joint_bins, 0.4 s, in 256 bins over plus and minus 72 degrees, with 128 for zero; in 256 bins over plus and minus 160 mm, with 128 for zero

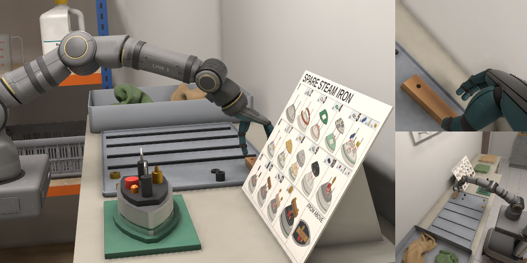R joints -6 56 -32 57 48 41 -34, 690 -76 66, 0 0 -100, 100 1 0, 42, tips 13 12 105, 18 66 105, 3 67 105. Torso joints 464. Base. Camera 355 -1471 467, 13 96 -24, 99 -15 -4

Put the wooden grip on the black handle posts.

127 131 129 128 128 125 128 133 128 128 128 128 128 128 128 128 128 128 128 128 128
